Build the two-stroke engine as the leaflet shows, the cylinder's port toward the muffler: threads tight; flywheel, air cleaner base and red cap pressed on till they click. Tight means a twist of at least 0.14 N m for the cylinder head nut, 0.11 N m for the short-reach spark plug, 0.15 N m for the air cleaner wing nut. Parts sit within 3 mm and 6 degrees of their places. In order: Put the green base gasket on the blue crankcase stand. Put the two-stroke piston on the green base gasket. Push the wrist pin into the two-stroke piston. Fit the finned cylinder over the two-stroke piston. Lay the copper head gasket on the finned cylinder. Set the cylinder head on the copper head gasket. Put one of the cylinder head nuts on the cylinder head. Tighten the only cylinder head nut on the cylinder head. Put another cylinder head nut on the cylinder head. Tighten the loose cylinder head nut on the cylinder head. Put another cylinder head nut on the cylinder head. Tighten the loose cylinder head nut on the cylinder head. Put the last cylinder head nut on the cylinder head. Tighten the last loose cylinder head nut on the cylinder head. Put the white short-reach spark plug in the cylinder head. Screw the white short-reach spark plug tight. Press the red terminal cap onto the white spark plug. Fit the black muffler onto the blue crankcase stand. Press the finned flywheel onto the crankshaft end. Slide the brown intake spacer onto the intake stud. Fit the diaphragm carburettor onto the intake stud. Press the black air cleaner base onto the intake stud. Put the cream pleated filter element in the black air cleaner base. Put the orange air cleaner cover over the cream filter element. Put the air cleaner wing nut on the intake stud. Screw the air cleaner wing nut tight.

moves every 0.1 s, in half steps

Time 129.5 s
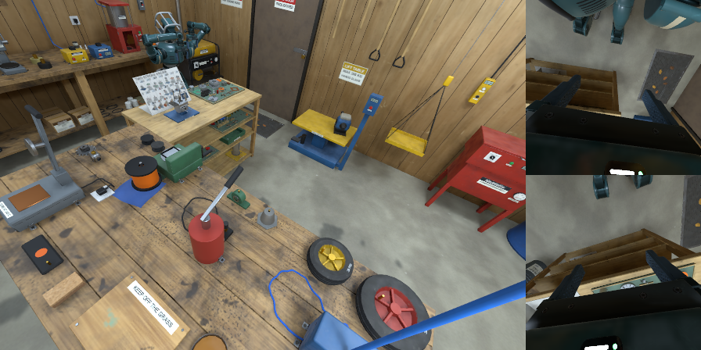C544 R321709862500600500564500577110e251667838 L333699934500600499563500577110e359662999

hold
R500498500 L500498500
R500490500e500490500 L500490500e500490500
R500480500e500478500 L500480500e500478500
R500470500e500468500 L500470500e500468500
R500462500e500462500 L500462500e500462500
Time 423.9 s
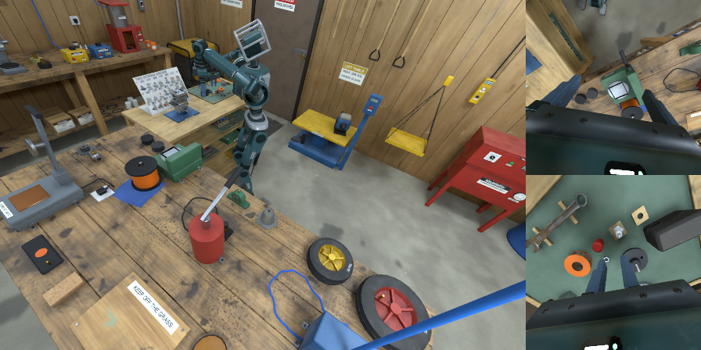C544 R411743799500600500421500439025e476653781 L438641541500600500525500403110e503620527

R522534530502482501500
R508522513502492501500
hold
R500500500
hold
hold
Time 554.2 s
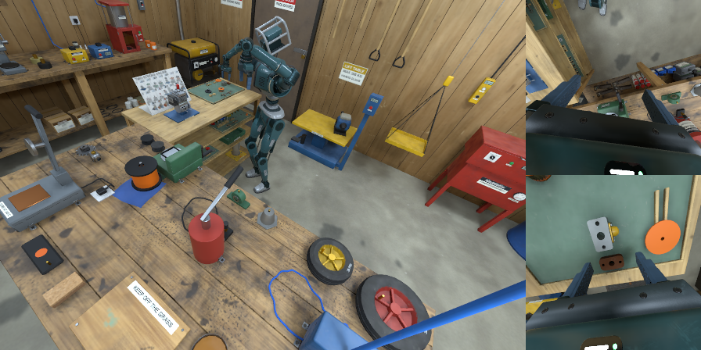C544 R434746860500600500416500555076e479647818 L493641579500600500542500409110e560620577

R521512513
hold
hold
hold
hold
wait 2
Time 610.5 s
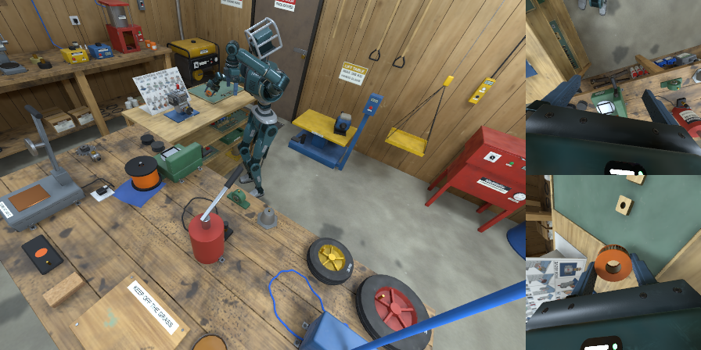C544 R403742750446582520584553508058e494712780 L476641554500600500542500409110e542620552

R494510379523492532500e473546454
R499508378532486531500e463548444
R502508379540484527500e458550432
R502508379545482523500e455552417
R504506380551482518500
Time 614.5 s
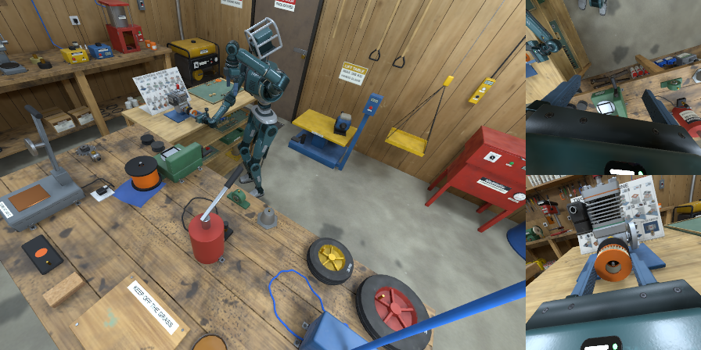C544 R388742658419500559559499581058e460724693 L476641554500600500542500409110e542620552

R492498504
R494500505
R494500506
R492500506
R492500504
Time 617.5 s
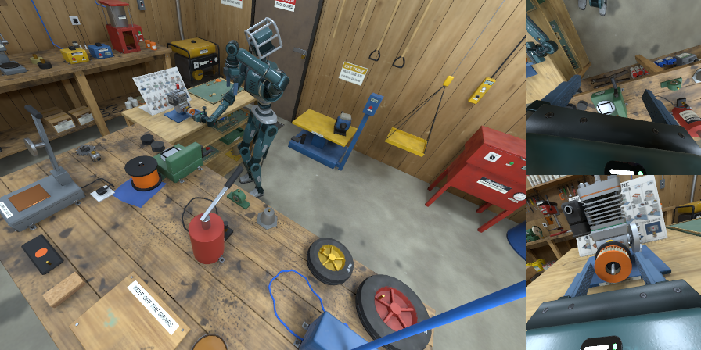C544 R385742661419500559559499581074e458724696 L475641554500600500542500409110e542620552

R543500470
R546500468
R538502472
R527502479
R516500488
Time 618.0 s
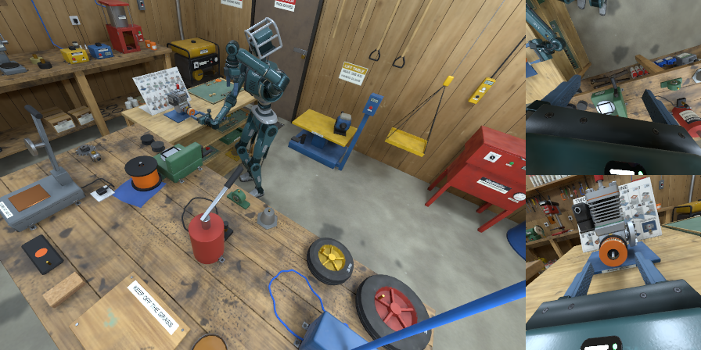C544 R395742654419500558558499581074e463724690 L476641554500600500542500409110e542620552

hold
hold
hold
B496498504
B485493513
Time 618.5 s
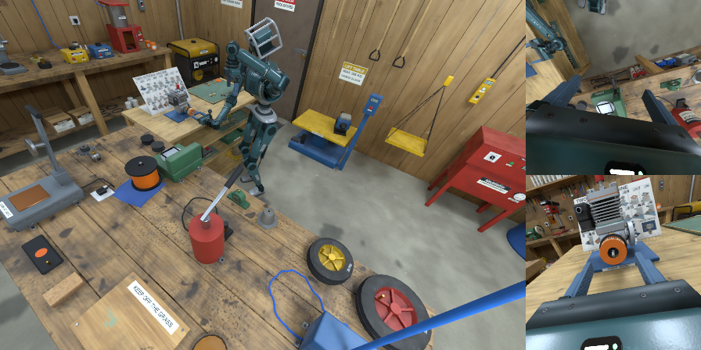C544 R396743653418500558558499582074e463724690 L477642554500600500542500409110e543620553

B471486526
B459480537
B454476542
B455477541
B462481534
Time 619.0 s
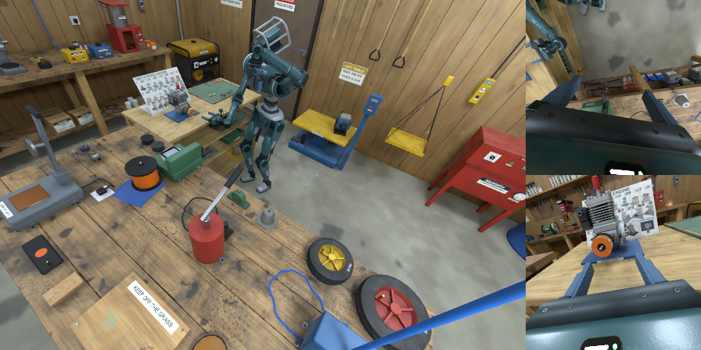C544 R416742655411500546546500589074e476723700 L510641569500600500554500416110e573620574

B475488522
B491495509
hold
R495504496
hold
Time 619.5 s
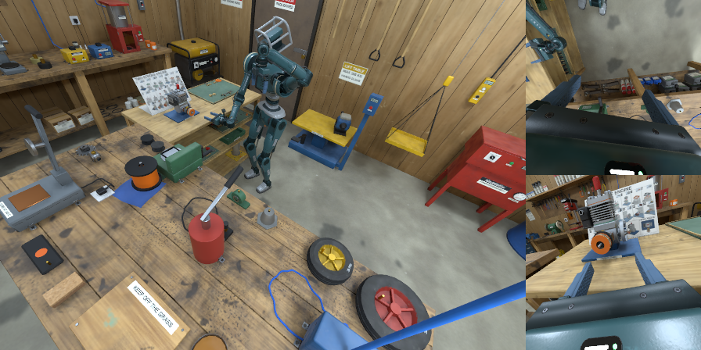C544 R419742655410500544544499590074e479724703 L514642571500600500557500418110e581620581

hold
hold
hold
hold
hold
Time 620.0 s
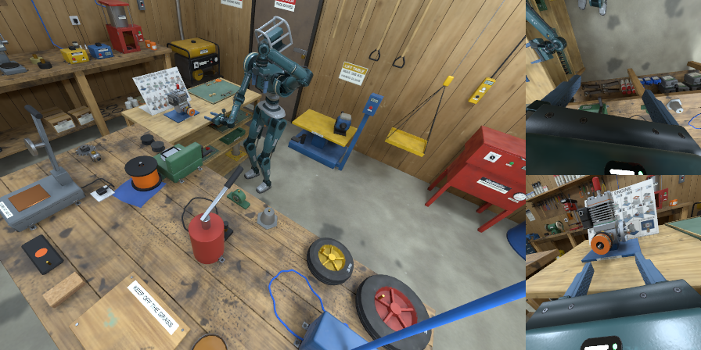C544 R419742655410500544544499590074e479723703 L515641571500600500557500418110e581620581

R491496529497500501514
R479494559492500504500e503534564
R472494588483500507500e525546588
R470490608473500512500e531546600
R470486621465500518500e520536611
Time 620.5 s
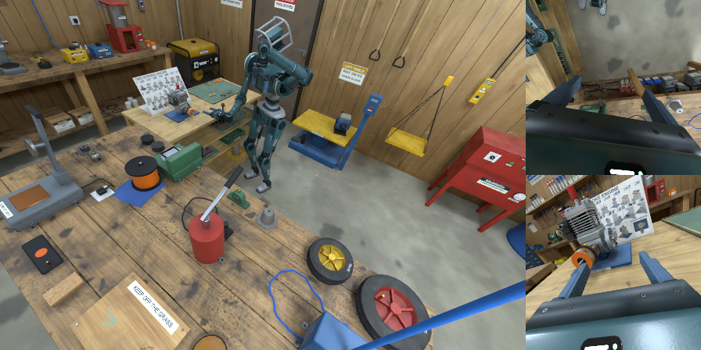C544 R413740676410501544543516589088e483732720 L515641571500600500557500418110e581620581

R472486623460500521500
R476486622455500524500
R480488624450502526500
R486488625445502527500
R488488624443502528500
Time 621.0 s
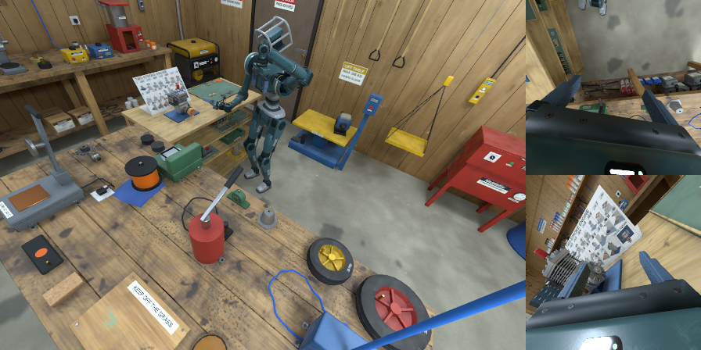C544 R407736709410500544534563570088e486735751 L515641571500600500557500418110e581620581

R490490625440504529500
R493490628439510527500
R497492629438520524500e525478573
R499494630439530521500
R503496631441536521500
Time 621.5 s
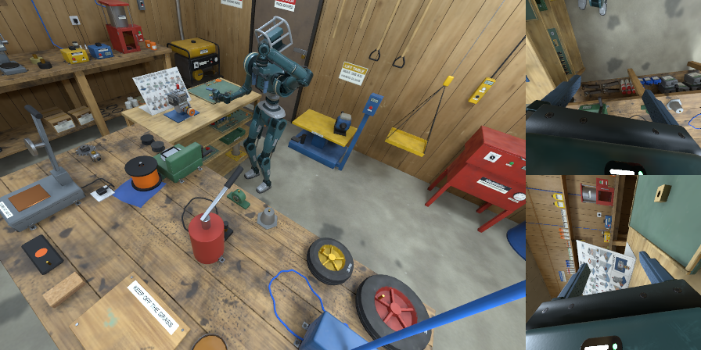C544 R406734744418507556522596519088e493730774 L515641571500600500557500418110e581620581

R507496632440542523500
R510498629441546528500
R511500625442550530500
R512502621444550531500
R513504619446550531500e516506488
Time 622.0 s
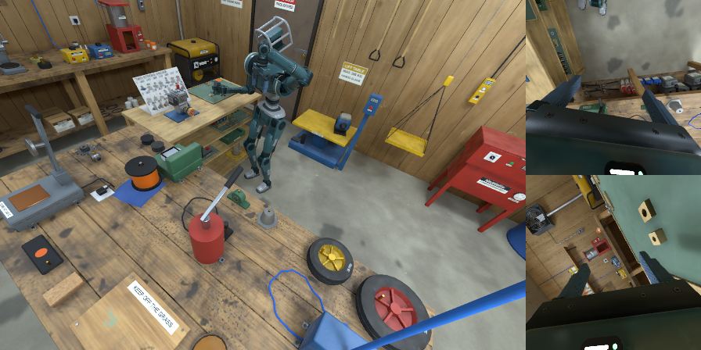C544 R408733778442524578490593464088e501729776 L515641571500600500557500418110e581620581

R513506617447550534500
R514508616447552536500
R515508612447552536500
R513510611447550536500
R513512613446550533500
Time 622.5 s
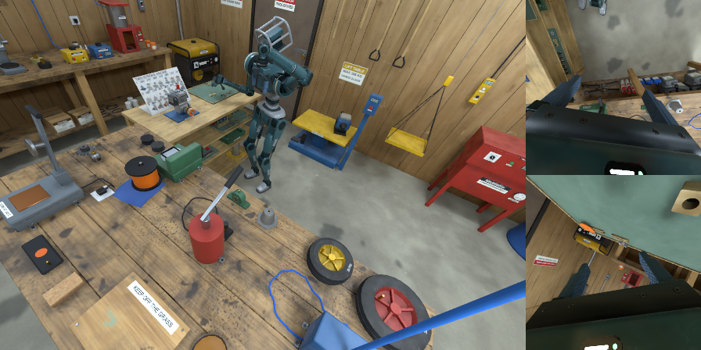C544 R412734809468549581441557443088e501731771 L515641571500600500557500418110e581620581

R511514617444550531500e451500491
R509516618445548527500e436492503
R507518618447546523500e424482514
R505520617448542519500e418470527
R503522616450540513500e417454543
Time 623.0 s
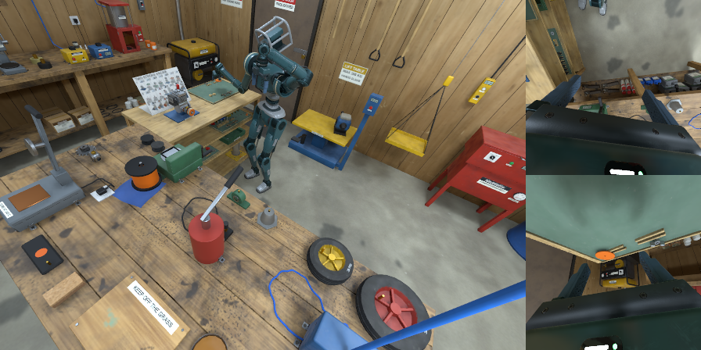C544 R414738841485578560410514459088e483728773 L515641571500600500557500418110e581620581

R500524613456534507500
R497524608461528504500
R495526597468522502500
R492526586475516500500
R492526567484512499500
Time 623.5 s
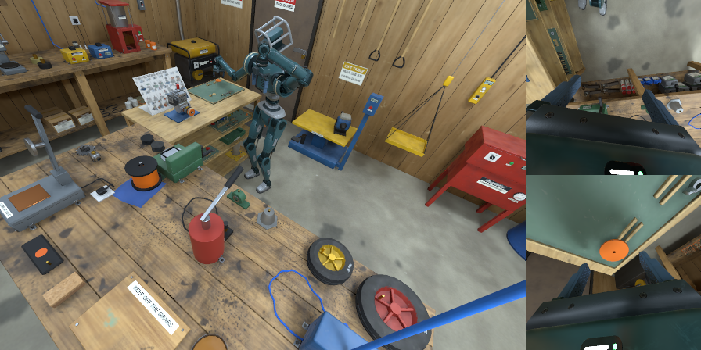C544 R413743868493593537402501479088e466708790 L515641571500600500557500418110e581620581

R493528548490508499500
R496524526494504500500
R498514508498502499500
hold
R501504498
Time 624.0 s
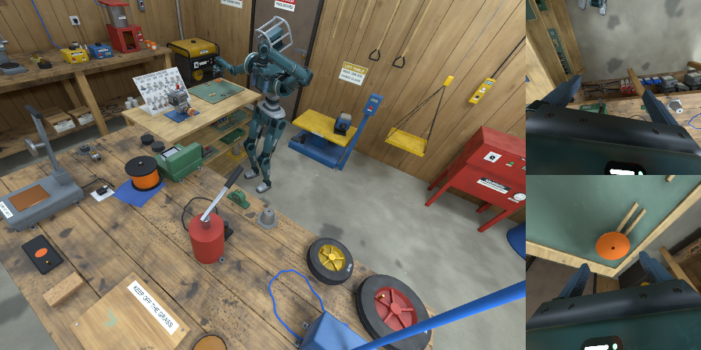C544 R412747873494594534402500482088e462697795 L515641571500600500557500418110e581620581

hold
hold
hold
R497508497500498500500
R495518494499496502500
R497526495
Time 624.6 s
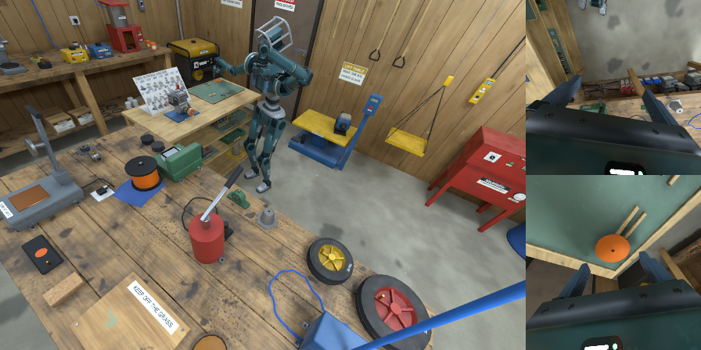C544 R412749872493594534402500481088e462698795 L515641571500600500557500418110e581620581

R500530500500500500492
R500534500
R500532500
R500522500
R500512500
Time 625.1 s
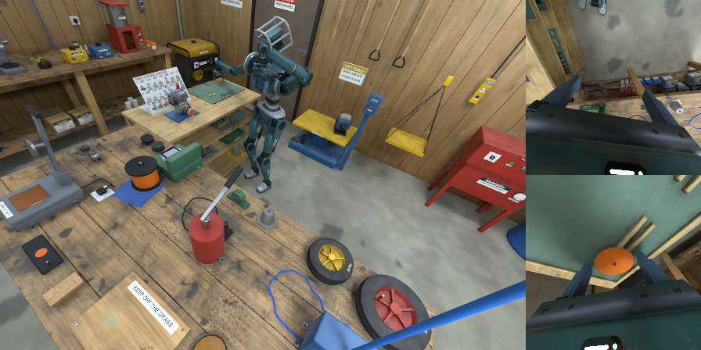C544 R412757872493594534402500481080e462698795 L515641571500600500557500418110e581620581

R498506499
hold
hold
R500500500498500499477
hold
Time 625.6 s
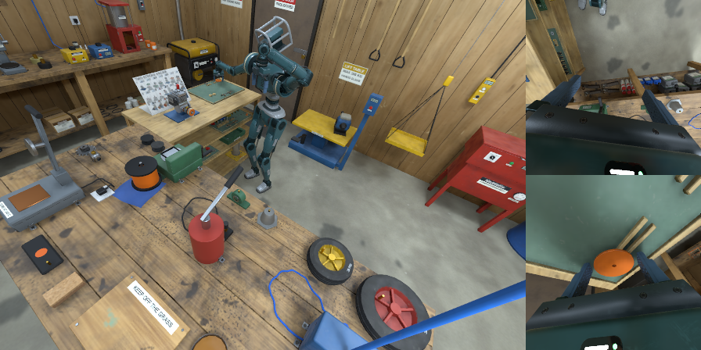C544 R412757872493594533402500481080e461697795 L515641571500600500557500418110e581620581

hold
hold
hold
hold
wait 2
R501480498
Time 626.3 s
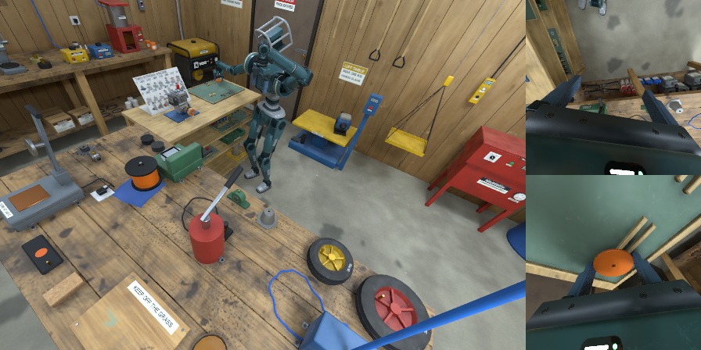C544 R412757872493594533402500481067e461697795 L515641571500600500557500418110e581620581

R502460494500498500500
R506460473501492498500
R511472445502486494500
R515480412502478492500
R517484394503470490500
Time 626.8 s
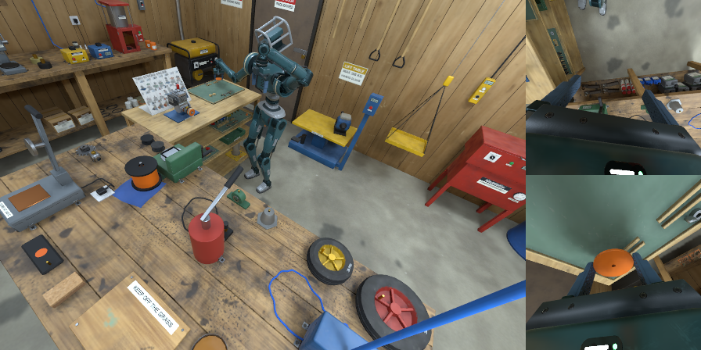C544 R414748858492594534405504468067e467711787 L515641572500600500557500418110e581620581

R519488380506464487500
R516490375511458487500
R516492371514452488500
R516494371517450486500
R513494372520446483500e572536466
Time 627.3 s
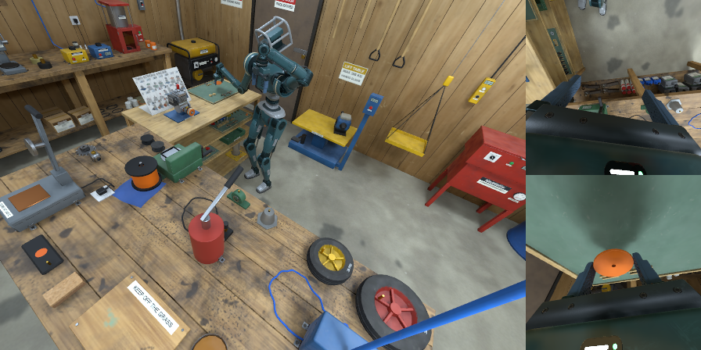C544 R419745825488590542427521435067e483728772 L515641571500600500557500418110e581620581

R511494373522442482500
R509496373523440480500
R507498370526438479500
R505498372531436476500
R505498372533434475500
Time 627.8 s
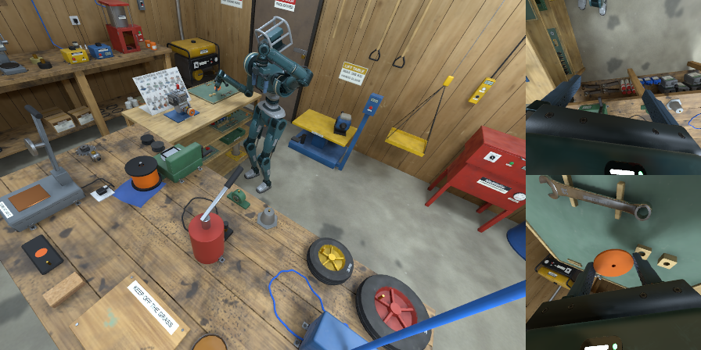C544 R421744791478581554479550416067e499732768 L515641571500600500557500418110e581620581

R503498371534434471500
R501498370535434469500
R498498374539434468500e465496504
R496500373542434467500e469510465
R495498370542436467500e477522426
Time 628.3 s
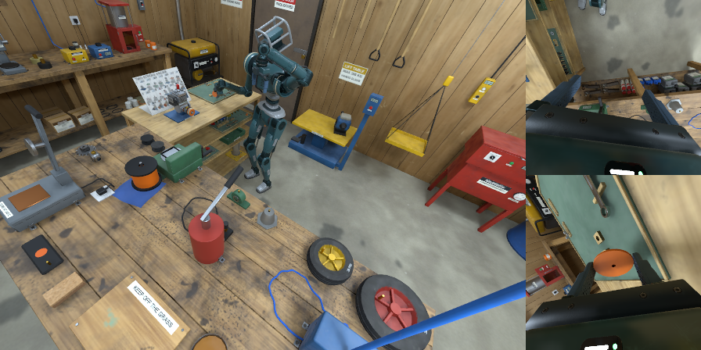C544 R420743757464569563542572445067e495732768 L515641572500600500557500418110e581620581

R493498370544436468500e488526406
R490498371546440468500e496522398
R488498371546442468500e503514392
R487496368545444470500e512506388
R485496367545446470500e510500394
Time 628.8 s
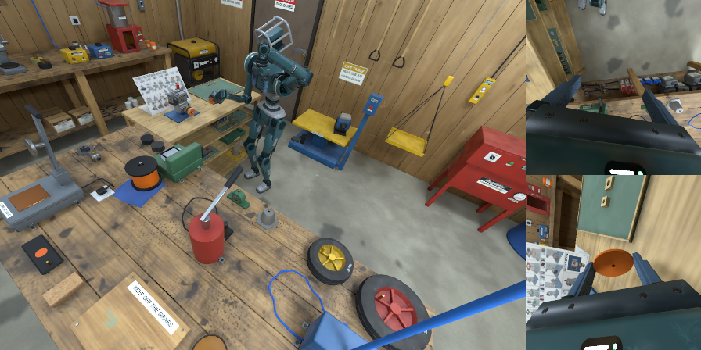C544 R418743722448555565577563508067e494737740 L515641571500600500557500418110e581620581

R483498369546450473500e487492414
R480500370546452475500
R479500374543456476500
R477500373541460477500
R473500372538464480500
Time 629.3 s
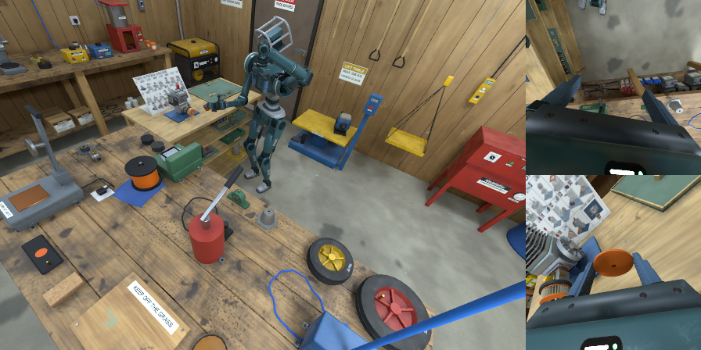C544 R412742686433543561574531559067e486732719 L515641571500600500557500418110e581620581

R467500372537468482500
R463502379532472485500
R458502386527476488500
R455502404522482490500
R453502429515488492500
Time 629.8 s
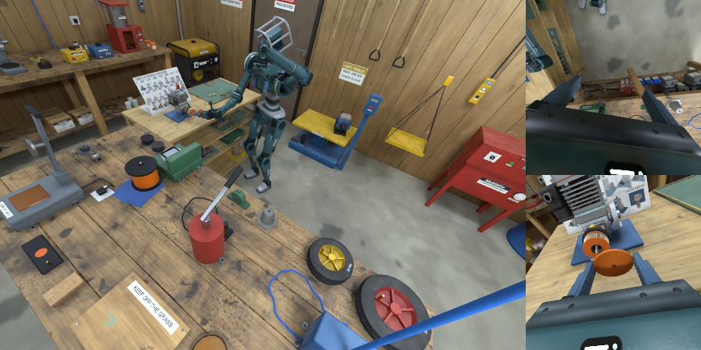C544 R401742656425534557561503579067e475716695 L515641571500600500557500418110e581620581

R455504463508492494500
R460504494503496497500
R475504507
R489502507
hold
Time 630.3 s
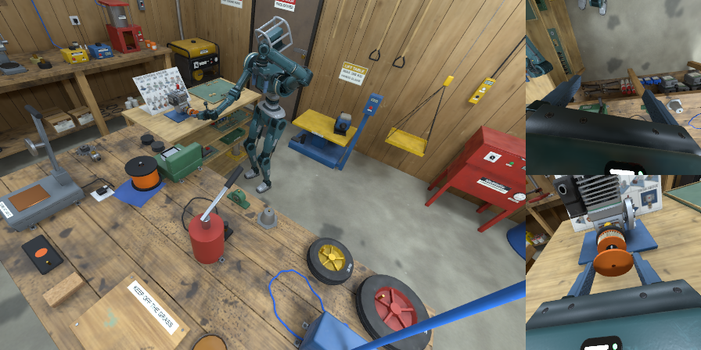C544 R394742654424534555559500581067e470707689 L515641571500600500557500418110e581620581

R499502502
R500502500500500500500
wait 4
R499500502
R494500505
R491500508503500499500
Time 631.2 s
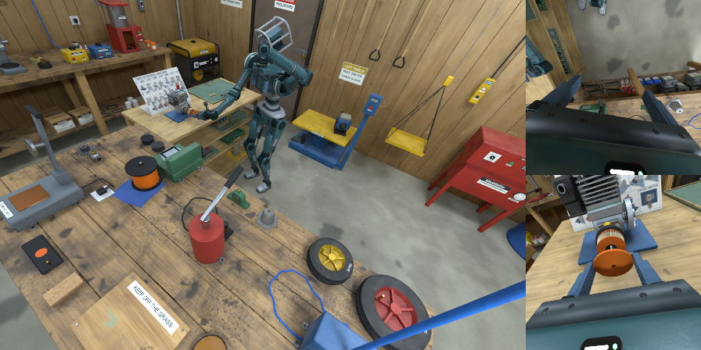C544 R394743654424534555559500581067e470707689 L515641571500600500557500418110e581620581

R489500507
R492500506
R492498504
R494500505
R494500506
